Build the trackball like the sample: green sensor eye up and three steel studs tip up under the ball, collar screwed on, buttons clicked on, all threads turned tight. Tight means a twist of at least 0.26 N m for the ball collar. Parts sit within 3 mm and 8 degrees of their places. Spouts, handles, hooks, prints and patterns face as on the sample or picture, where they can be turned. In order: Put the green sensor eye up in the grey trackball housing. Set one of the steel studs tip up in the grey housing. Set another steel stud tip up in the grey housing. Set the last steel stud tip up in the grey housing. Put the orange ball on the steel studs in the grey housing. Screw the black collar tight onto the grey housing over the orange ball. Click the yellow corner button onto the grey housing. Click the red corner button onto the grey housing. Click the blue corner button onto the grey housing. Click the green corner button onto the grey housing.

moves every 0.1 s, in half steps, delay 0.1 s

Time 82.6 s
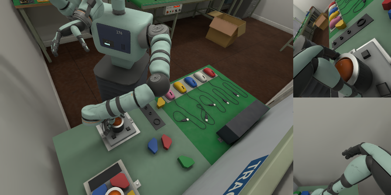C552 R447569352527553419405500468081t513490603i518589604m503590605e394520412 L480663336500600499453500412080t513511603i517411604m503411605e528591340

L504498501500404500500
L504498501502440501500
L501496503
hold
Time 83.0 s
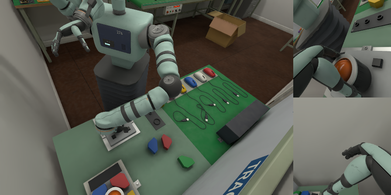C552 R448569352527553419405499468081t513490603i518589604m503590605e394520412 L481663336500600500498500400080t513511603i518412605m503411605e537591341

Li499499499
Li499498499
hold
hold
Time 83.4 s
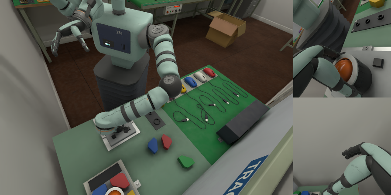C552 R448569352527553419405500468081t513490603i518589604m503590605e394520412 L481663336500600500497500400080t513511603i518412605m503411605e537591341

Li499498499
Lt500494501i499500500m500502500
Lt500491501m500506500
Lt500491501i500501500
L499498502498502499500t499494500m500506500
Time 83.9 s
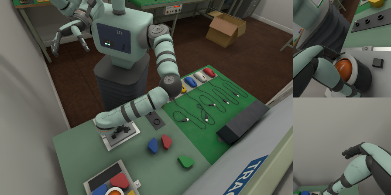C552 R448569352527553419405499468081t513490603i518589604m503590605e394520412 L481663336500600500497500400078t513504604i518412605m503414605e537591341

Lm500506500
L499498502500502500500t499500500m500505500
L497498501500506500500m500505500
L497496501500514500500t499493501i500503501m500501500
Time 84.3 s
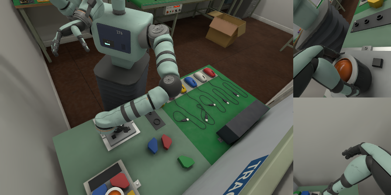C552 R448569352527553419405499468081t513490603i518589604m503590605e394520412 L481663336500600500495500400074t513503604i518413605m503420605e536592341

L498496499500526500500t499486501i500505501m500502500
L497498501500542500500t499482500i500508502m500503500
L499498502500556500500m501505500e460494497
L499498502500564500500
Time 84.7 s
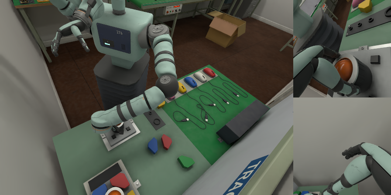C552 R448569352527553419405499468081t513490603i518589604m503590605e394520412 L481663336500600500471500404071t515500604i518414605m503420605e531591340

L499498504498566499500t497485500
L499498504498566499500t492485500
L499498502500566500500t488485500
L497498503500562500500
